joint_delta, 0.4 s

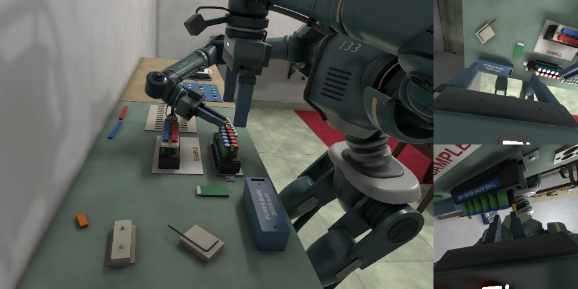R joints 80 29 -98 75 -31 104 -112, 351 -92 98, -88 33 -34, -35 -94 0, 22. L joints 118 47 -95 115 -66 97 -112, 378 175 239, 0 0 -100, 0 -100 0, 110. Torso joints 324. Base. Camera 488 665 417, -16 -87 -46, -99 12 11

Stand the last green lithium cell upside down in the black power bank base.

R509504506502501507507501 L500500500500500500500500
